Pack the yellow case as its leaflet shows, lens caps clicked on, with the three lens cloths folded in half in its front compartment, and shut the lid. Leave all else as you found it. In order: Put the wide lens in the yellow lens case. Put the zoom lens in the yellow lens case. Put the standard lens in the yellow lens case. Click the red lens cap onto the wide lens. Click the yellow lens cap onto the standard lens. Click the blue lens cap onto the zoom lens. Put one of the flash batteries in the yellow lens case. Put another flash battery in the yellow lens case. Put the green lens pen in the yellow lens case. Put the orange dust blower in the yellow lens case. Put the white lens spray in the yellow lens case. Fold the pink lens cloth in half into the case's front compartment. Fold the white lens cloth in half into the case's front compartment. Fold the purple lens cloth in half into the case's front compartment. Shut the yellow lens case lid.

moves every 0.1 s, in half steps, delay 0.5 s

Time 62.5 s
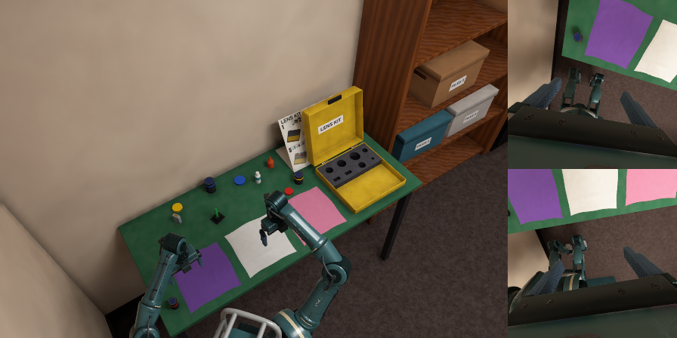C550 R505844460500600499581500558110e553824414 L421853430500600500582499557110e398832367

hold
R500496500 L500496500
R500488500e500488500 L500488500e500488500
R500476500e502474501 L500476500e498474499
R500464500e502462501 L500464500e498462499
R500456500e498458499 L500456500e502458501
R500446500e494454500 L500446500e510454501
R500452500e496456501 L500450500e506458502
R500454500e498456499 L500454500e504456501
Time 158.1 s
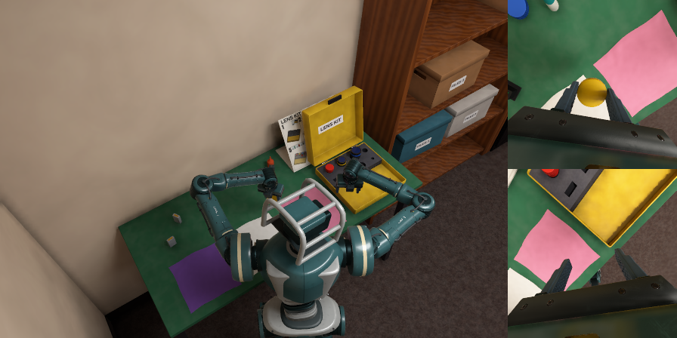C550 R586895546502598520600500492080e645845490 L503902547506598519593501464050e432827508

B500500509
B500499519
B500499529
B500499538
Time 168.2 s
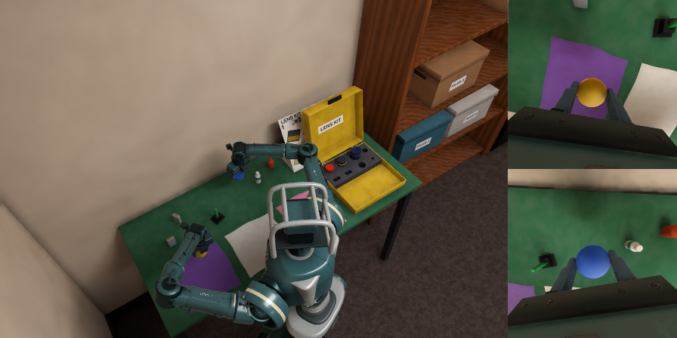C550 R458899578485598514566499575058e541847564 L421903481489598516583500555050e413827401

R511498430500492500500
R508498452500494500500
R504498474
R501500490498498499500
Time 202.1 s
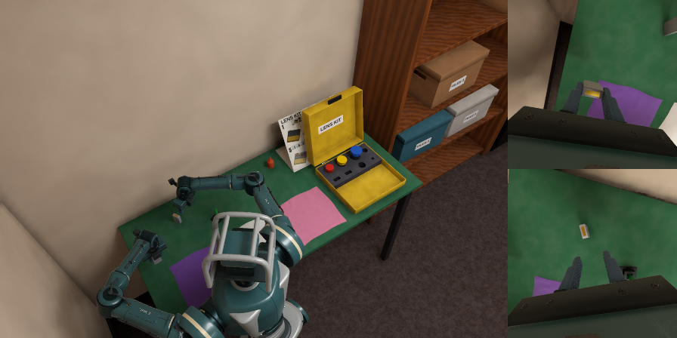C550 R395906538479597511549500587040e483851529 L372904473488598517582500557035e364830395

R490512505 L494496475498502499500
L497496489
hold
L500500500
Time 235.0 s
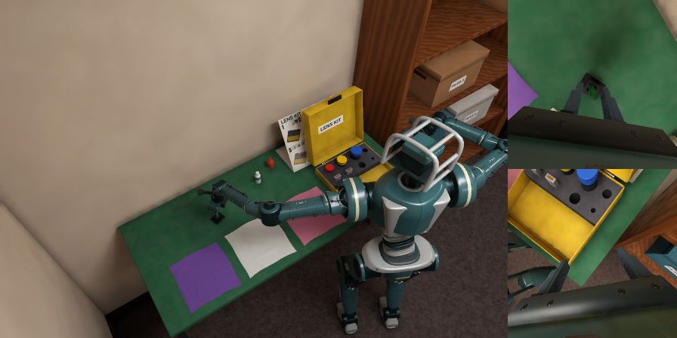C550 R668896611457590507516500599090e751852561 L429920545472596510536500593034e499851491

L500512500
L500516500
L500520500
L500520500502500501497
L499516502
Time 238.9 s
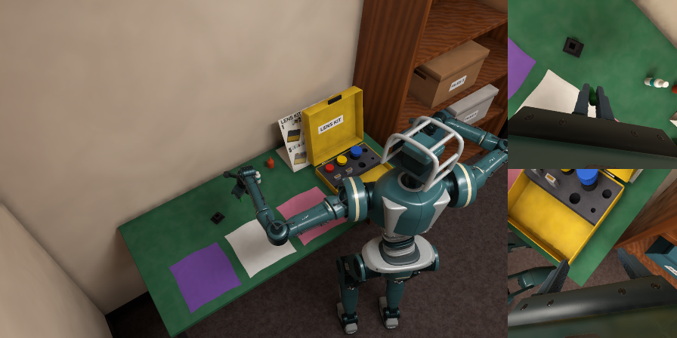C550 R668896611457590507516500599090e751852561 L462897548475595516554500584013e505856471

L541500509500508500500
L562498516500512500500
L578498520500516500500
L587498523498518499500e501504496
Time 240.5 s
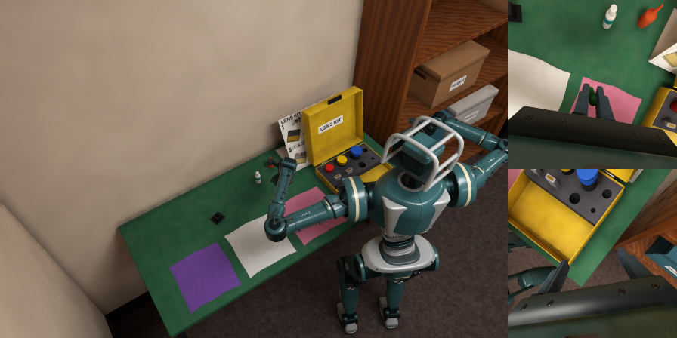C550 R668896611457590507516500599090e751852561 L512896561482596523578500562013e503854475

L586500533501518498500
L585500537500518500500
L584500540500518500500e510464609
L581502542500518500500e519462608
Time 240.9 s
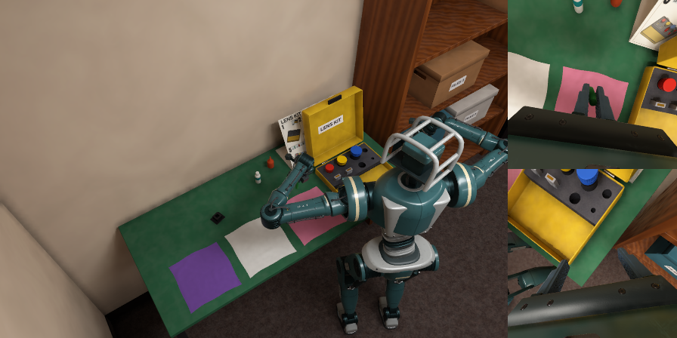C550 R668896611457590507516500599090e751852561 L531896566484595525586501551013e500849487

L579500541500518500500
L584502540501520498500
L584502540501518498500
L582502540500518500500e551480593
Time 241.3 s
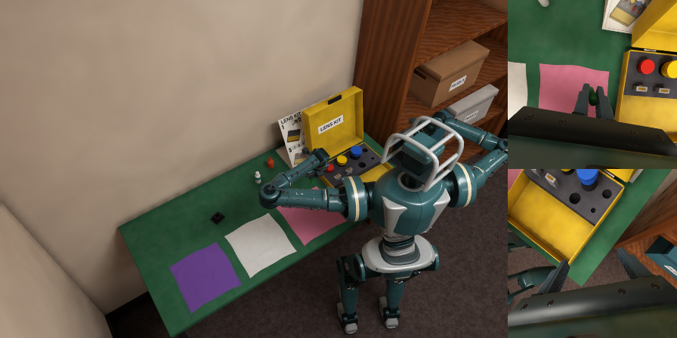C550 R668896611457590507516500599090e751852561 L548896572488596527591501541013e498843507

L582500540500520500500e553480583
L582500540500518500500e556486578
L584500540503518499500e560492573
L584502540503518499500e566496568
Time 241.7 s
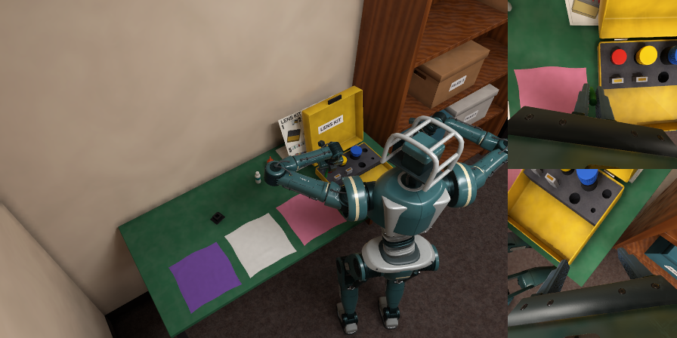C550 R668896611457590507516500599090e751852561 L569897582492596528597500526013e504836530

L581504542500518500500e565496559
L581506542500516500500
L579510541501514498500
L577516542501512498500
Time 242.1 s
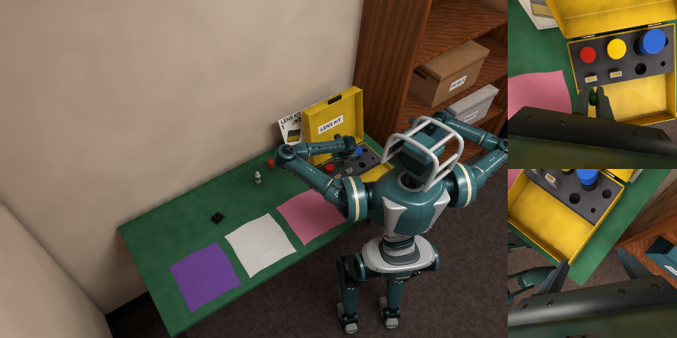C550 R668896611457590507516500599090e751852561 L587897590496596528599501512013e516833550

L576520544502510501500
L576522544502508501500
L571518540501508498500e570510530
L560516535501508498500
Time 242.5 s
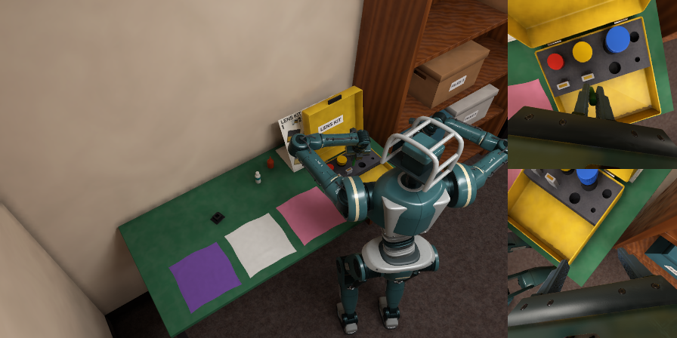C550 R668897611457590507516500599090e751852561 L605898599499596529600501500013e531832564

L540512526
L521508513
L509502505500502500500
hold
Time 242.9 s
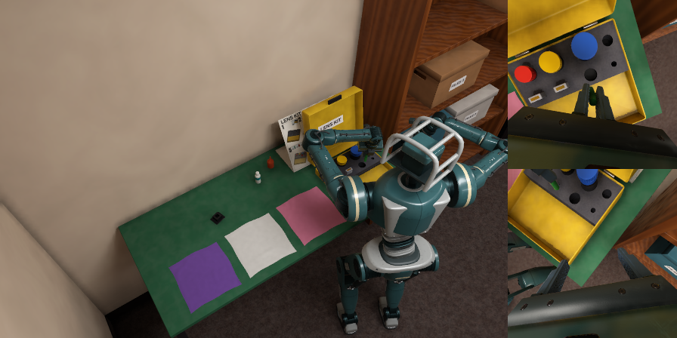C550 R668896611457590507516500599090e751852561 L622902608502596529600501493013e547836573

hold
hold
L501502504
L503504509
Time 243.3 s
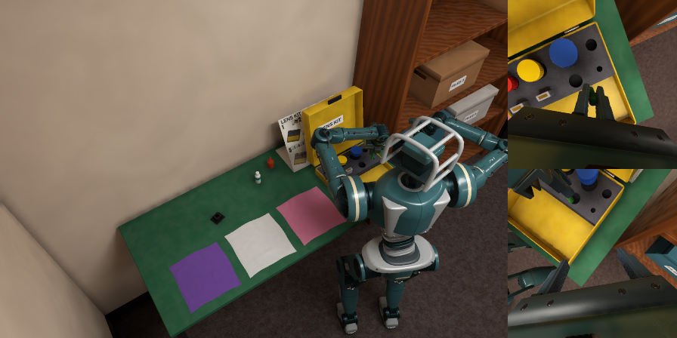C550 R668896611457590507516500599090e751852561 L630905612503596529599500490013e557837576

L510512520503500499500
L515516530
L518520535504500499500
L518524535
L512524527
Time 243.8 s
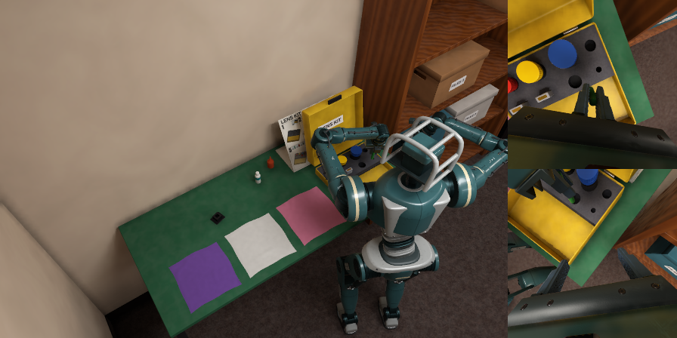C550 R668896611457590507516500599090e751852561 L630905613503596529599500489013e557838576

L509524518
L505524510
L502520507
L501514504
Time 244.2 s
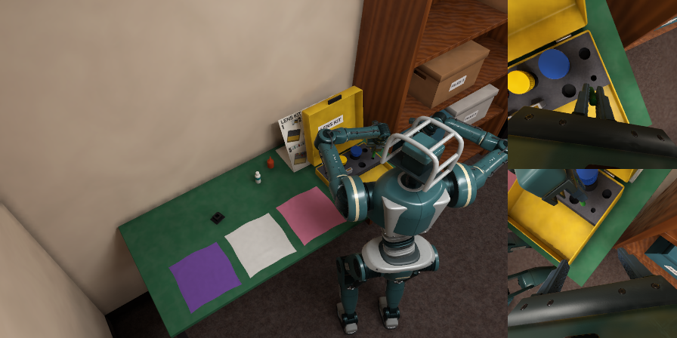C550 R668896611457590507516500599090e751852561 L634909619503595531599500489013e561840578

hold
L500502500
hold
hold
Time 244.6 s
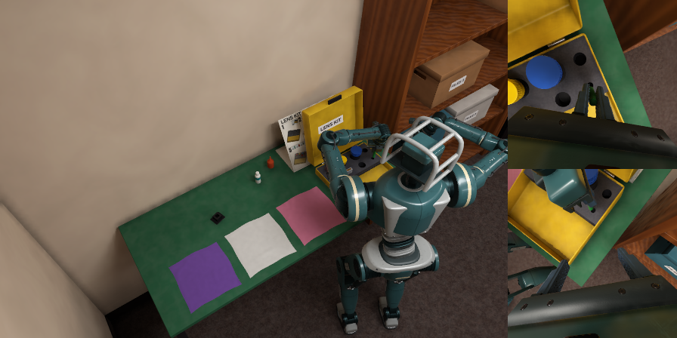C550 R668896611457590507516500599090e751852561 L635914623503595531599500489013e565844578

L500502500
L499504502498500499500
L499506504496500501500
L499508504496500501500
L501508503496500501500
L501504503
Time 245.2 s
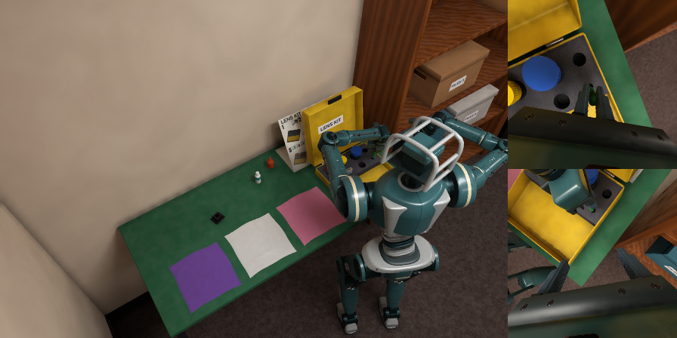C550 R668896611457590507516500599090e751852561 L635915624504595531599500489013e565846578

L499502502
hold
hold
hold
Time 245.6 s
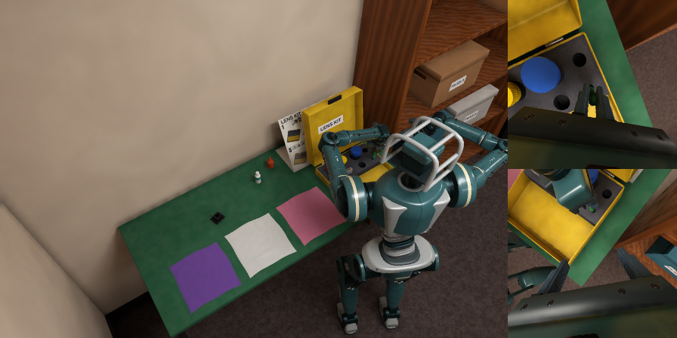C550 R668896611457590507516500599090e751852561 L635917624503596529599500489013e566847578

L500502500
L500504500
L500508500
L500510500
L499514502e506498502
L499518502e504502499
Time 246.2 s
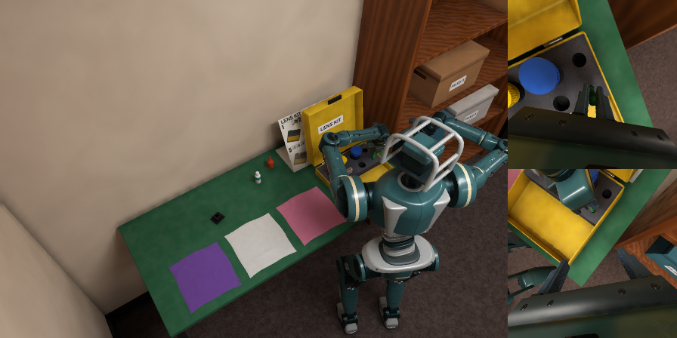C550 R668896611457590507516500599090e751852561 L635917625503596528599500489013e566847579

L500522500
L498524499
L501522498
L499512502
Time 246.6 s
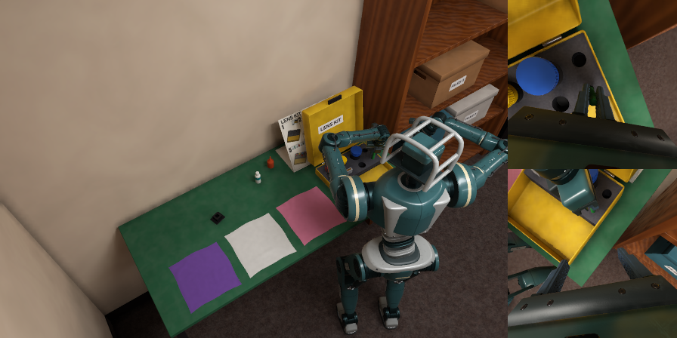C550 R668896611457590507516500599090e751852561 L635919624503596528599500489013e567848579

L500506500
hold
hold
L500500500500500500504
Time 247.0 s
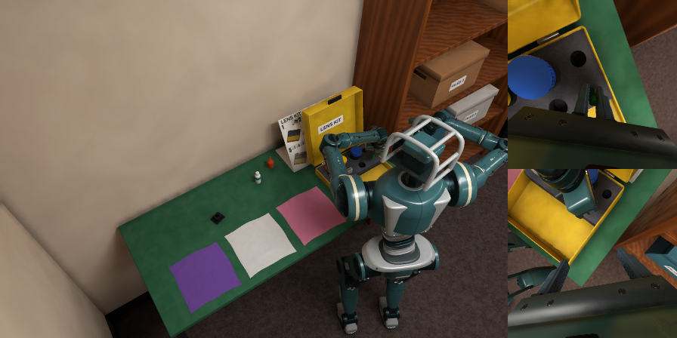C550 R668896611457590507516500599090e751851561 L635924625503596528599500489013e568850579

hold
L500500500500500500510
L500500500500500500509
hold
hold
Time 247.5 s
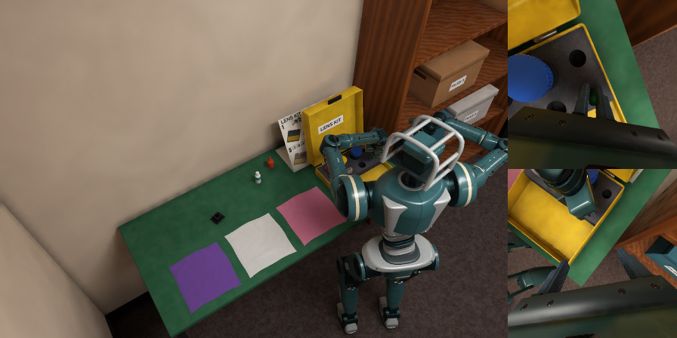C550 R668896611457590507516500599090e751851561 L635925625503596528599500489013e568851578

L500500500500500500508
hold
hold
hold
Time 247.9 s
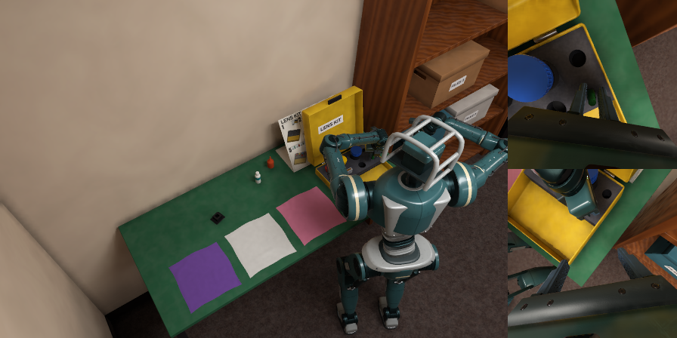C550 R668896611457590507516500599090e751851561 L635925625503596528599500489022e568851578

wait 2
L500492500
L500480500
L498458499
L495438496
L485430487
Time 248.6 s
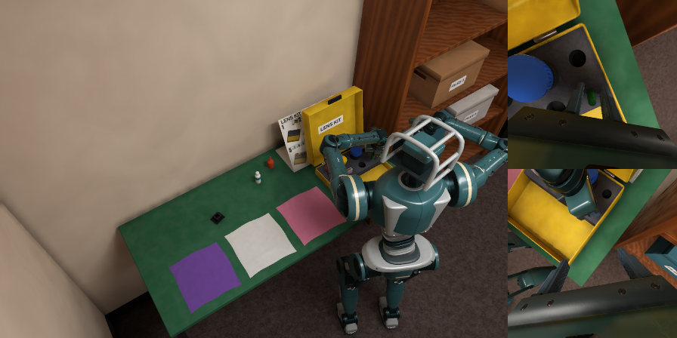C550 R668896611457590507516500599090e751851561 L635925625503596528599500489030e568851578

L473434474
L456444462e443460487
L444454452e433458480
L437462449498496499500
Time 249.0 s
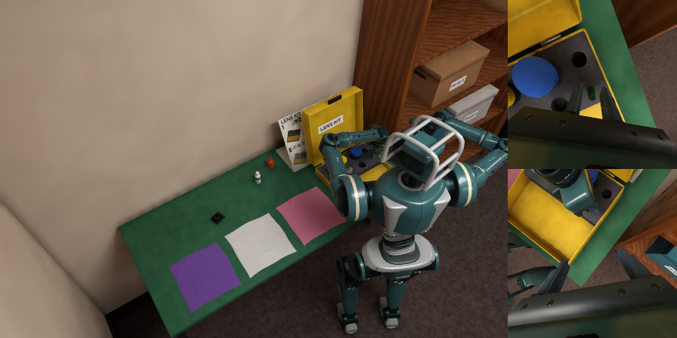C550 R668896611457590507516500599090e751851561 L635921625503596528599500489030e567849578

L433470448498494499504
L425478452498490499500
L419490452497486501507
L418496456497482501500
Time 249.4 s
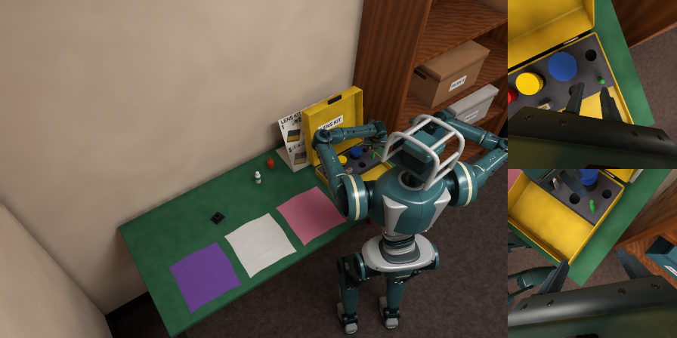C550 R668896611457590507516500599090e751851561 L627905618503596528599500489030e558840577

L418498456497480501504e433492455
L416498455498480499500e432492446
L416498455498480499503
L416500455496480501500
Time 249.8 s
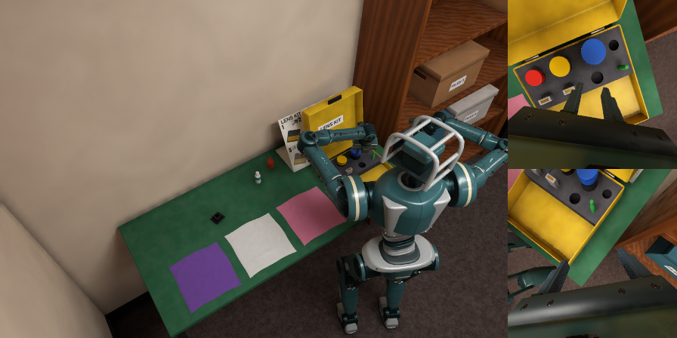C550 R668896611457590507516500599090e751851561 L612899608502596528600499495037e541835570

L417498458496480501504
L418498456497480501500
L418498456497482501503
L418496456498482499500e453508415
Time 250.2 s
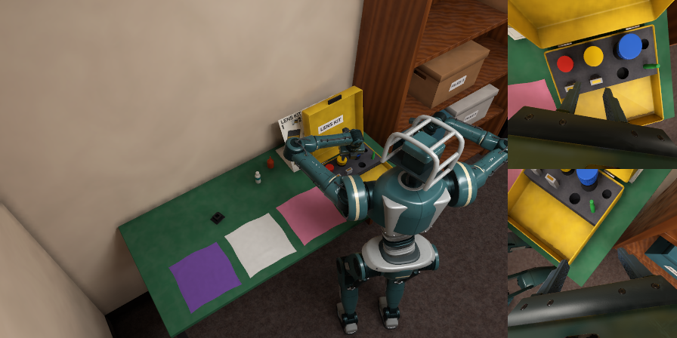C550 R668897611457590507516500599090e751851561 L594898598499596527600499509044e526833560

L417496458498480499503e453510406
L416498466498480499500e465512410
L415500476497480501500
L414500492499480502500
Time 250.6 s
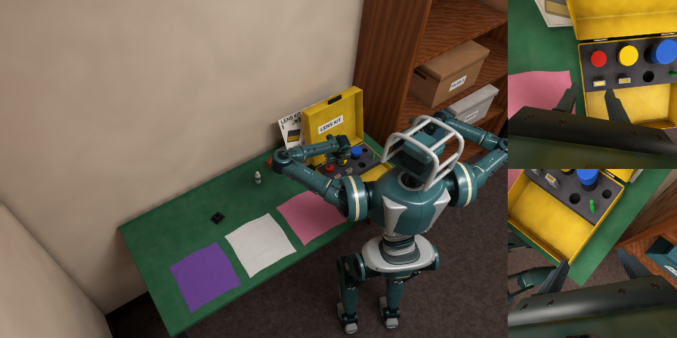C550 R668896611457590507516500599090e751851561 L575898589494597525597500524051e512835545

L411500508500480500500
L410500518500480500500
L410500523499480502500
L412500523499480502500
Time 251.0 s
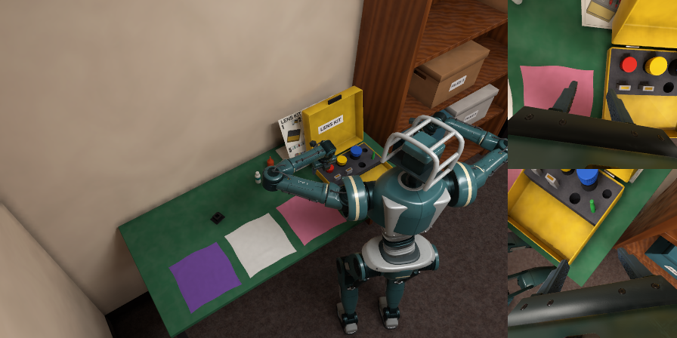C550 R668897611457590507516500599090e751851561 L557897581492597523593499538054e502838525

L413502526500480500500
L420506537500486500500
L430512551500490500500
L441516563
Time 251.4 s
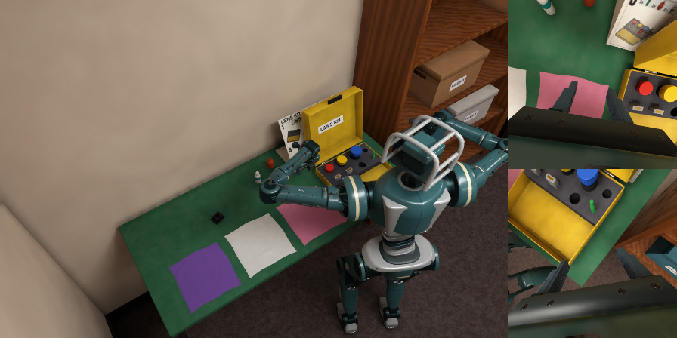C550 R668896611457590507516500599090e751851561 L537897583488597521586499551054e499841511

L448518569e509488549
L452518568
L459516560501500503500
L473512542
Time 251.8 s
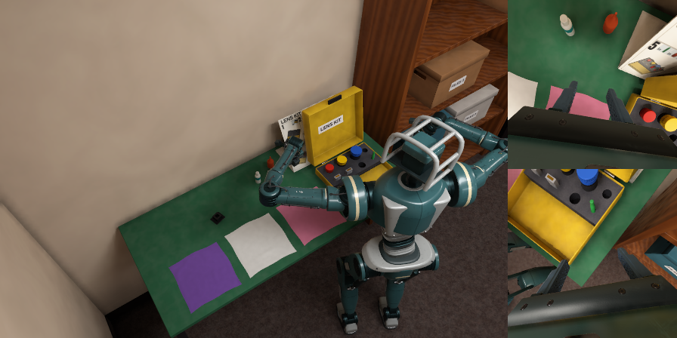C550 R668896611457590507516500599090e751851561 L519898590486597519579500562054e499842509

L487504525
L496502511
hold
L500500500
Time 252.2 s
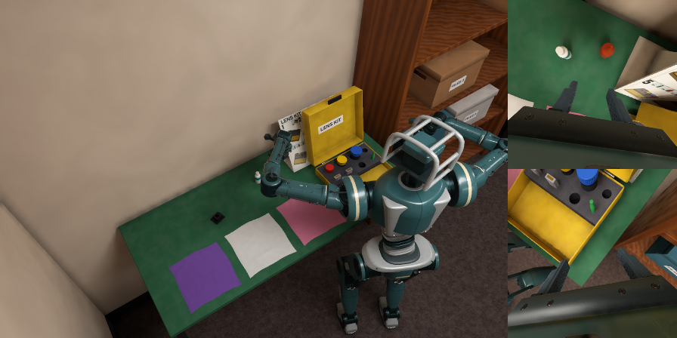C550 R668896611457590507516500599090e751851561 L507902605485597518578500563054e500841519

hold
hold
hold
L499502504
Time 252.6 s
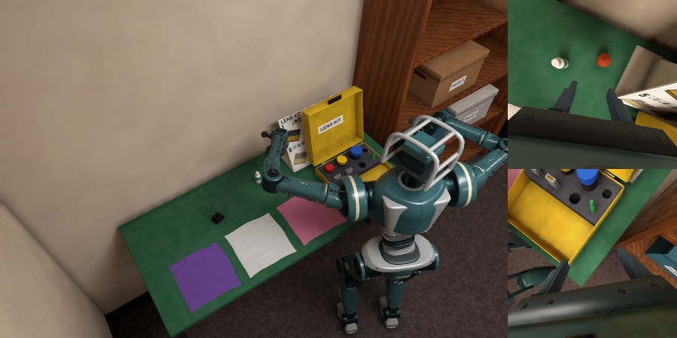C550 R668896611457590507516500599090e751851561 L505903609485597519578500563054e502841525

L497504509
L492510523
L488514536500498500497
L487520544
L485522544502498501500
L485524537
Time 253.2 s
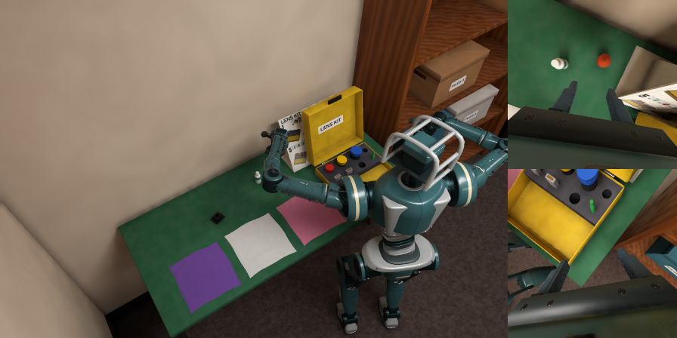C550 R668896611457590507516500599090e751851561 L504904610485597519578500563054e502841525

L489528532
L492534525e516504528
L492536516e512504521
L494532511e507512517
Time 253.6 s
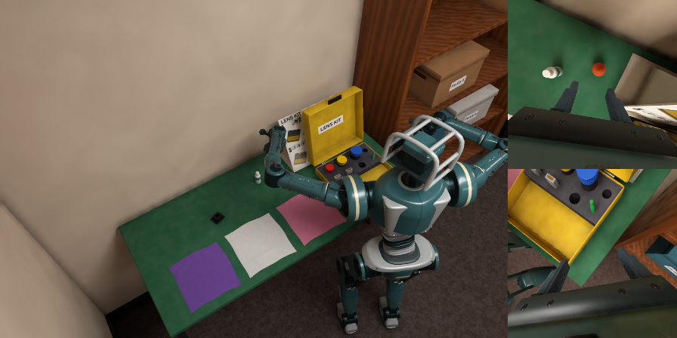C550 R668896611457590507516500599090e751851561 L502907618485597519577500564051e504841532

L497530509
L497520508
L499512504
hold
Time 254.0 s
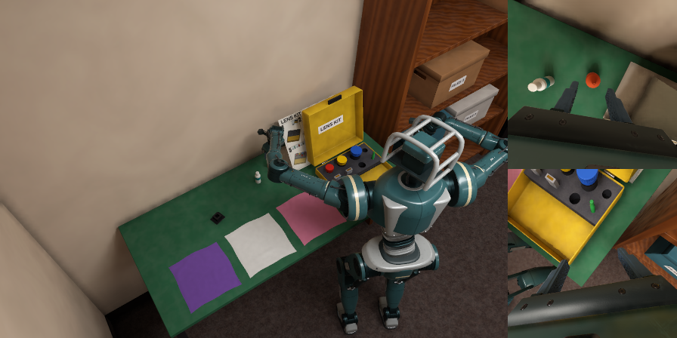C550 R668896611457590507516500599090e751851561 L500914624484597519577500564051e508843539

hold
hold
L498506499
L500512500
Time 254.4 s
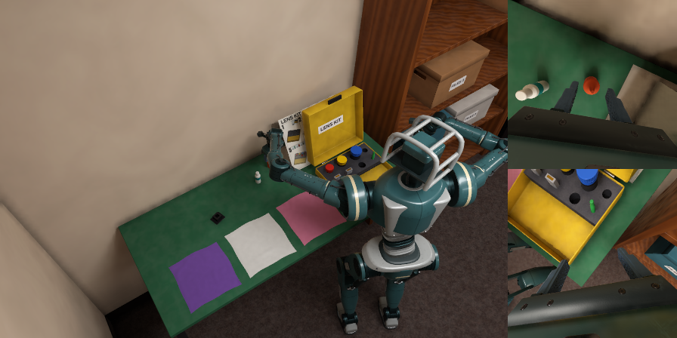C550 R668896611457590507516500599090e751851561 L499920626484597519577500564051e510846542

L499522502
L499530502500500500497
L499534502
L499532502
L499524502499498502500
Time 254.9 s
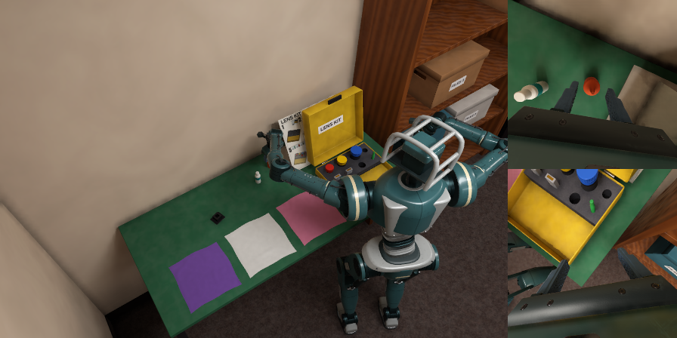C550 R668896611457590507516500599090e751851561 L499921626484597519577500564051e510846543

L500516500
L500508500500500500500
hold
hold
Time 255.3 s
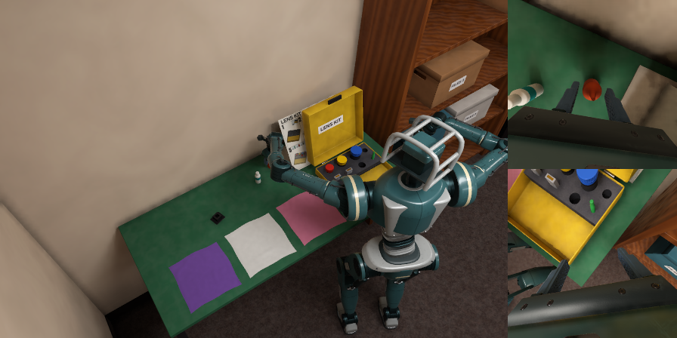C550 R668896611457590507516500599090e751851561 L499926626484597519577500564048e511849544

L500500500500500500460
L500500500500500500460
L500500500500500500460
L500500500500500500464
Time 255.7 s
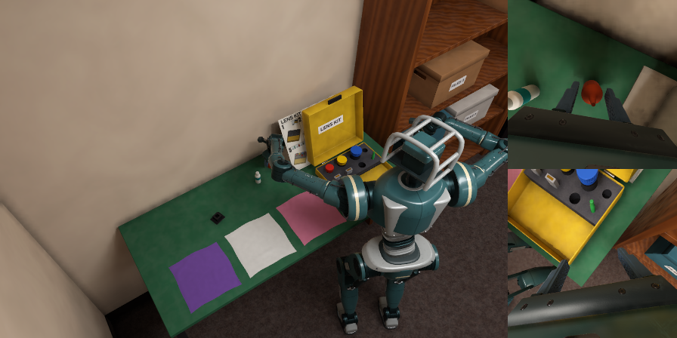C550 R668896611457590507516500599090e751851561 L499930626484597519576500565048e512851545

hold
hold
hold
L500500500500500500497
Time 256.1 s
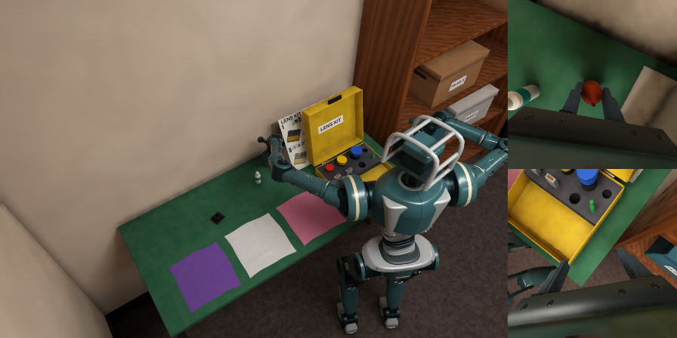C550 R668896611457590507516500599090e751851561 L499930626484597519576500565035e512851545

hold
hold
L500500500500500500508
hold
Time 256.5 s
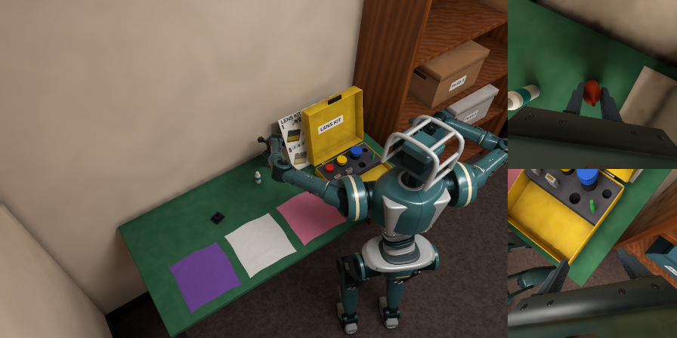C550 R668896611457590507516500599090e751851561 L499930626484597519576500565029e512851545

L500500500500500500508
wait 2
L500496500500500500508
L501488498
L499474497
L499460496
L502448488
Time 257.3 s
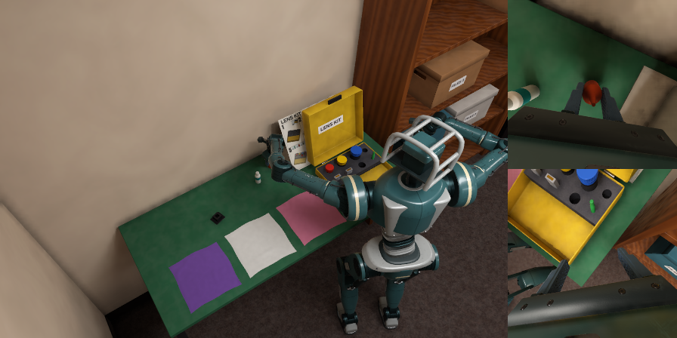C550 R668896611457590507516500599090e751851561 L499930626484597519576500565032e512851545

L505444478
Re500502500 L509440465e476468458
L516438453e473470447
L523440442e473478441
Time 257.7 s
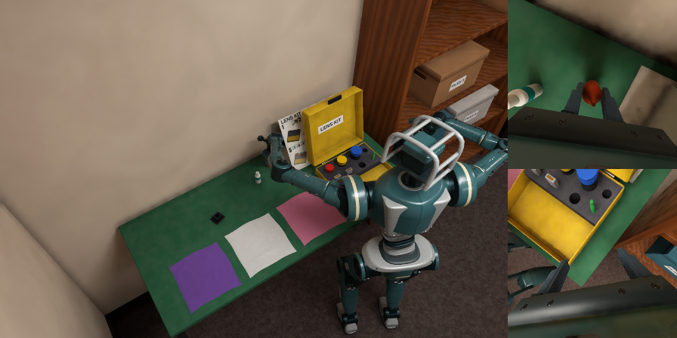C550 R668896611457590507516500599090e751851561 L499926626484597519576500565032e511850544

L530446436e476486439
L540458431e479490436
L549468430
L553476429
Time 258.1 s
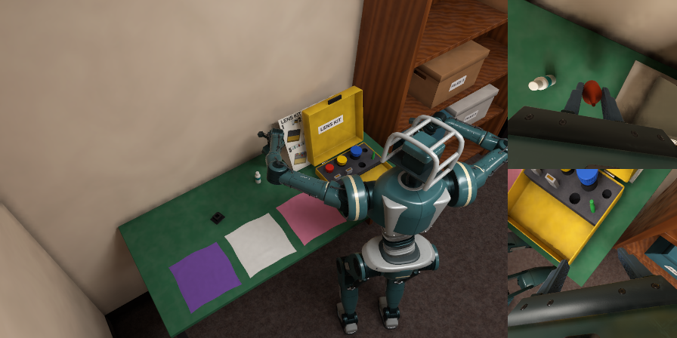C550 R668896611457590507516500599090e751851561 L500915621484597519576500564032e507844537

L555478430
L560482434498504499500
L566484440498508499500
L576490454498514499500
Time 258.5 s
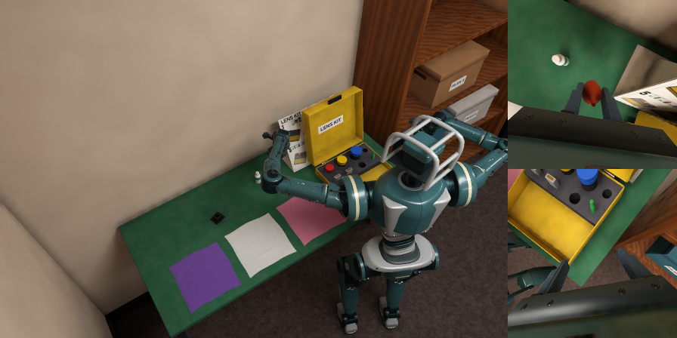C550 R668897611457590507516500599090e751851561 L507903606483597519576500564032e501840523

L585496467499518497500
L589500475499522497500
L590500477500524500500
L591500480500526500500e507484536
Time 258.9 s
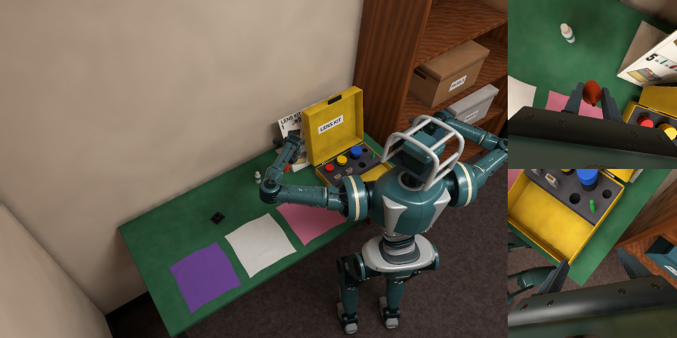C550 R668896611457590507516500599090e751851561 L520898591484597520578500563032e499841512

L592502482498526499500
L591502492498524499500
L589502504500522500500
L585504522501522498500
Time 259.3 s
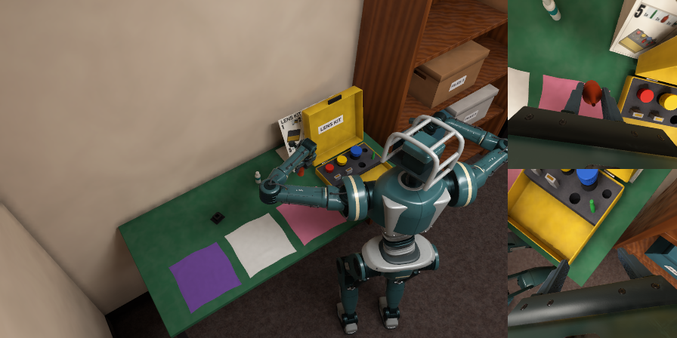C550 R668896611457590507516500599090e751851561 L538897584487597521586500551032e499842511

L585506535501522498500
L585506543500520500500e547484592
L583506542500520500500e554484585
L583506542500520500500e554490577
